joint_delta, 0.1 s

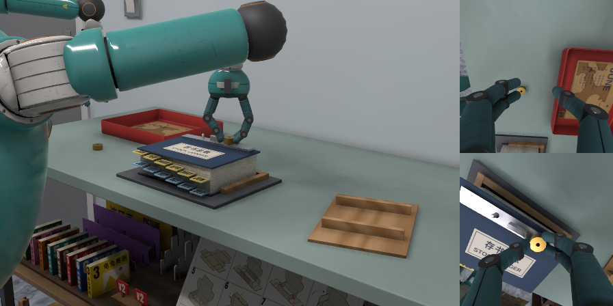R joints 113 63 -81 94 -79 87 -72, 535 -176 97, 0 0 -100, 61 -79 0, 17, tips 0 -17 145, 12 16 146, -12 18 146. L joints 122 79 -95 98 -73 84 44, 515 287 122, -1 1 -100, 100 2 -1, 50, tips 0 34 145, 12 -33 147, -12 -33 146. Torso joints 416. Base. Camera -375 -979 406, 72 63 -28, 66 -75 1

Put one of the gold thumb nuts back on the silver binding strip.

R501500500499501501501485t500505498i500496499m500495499 L500500500500500500500501t500500500i500499500m500500500 B500500500
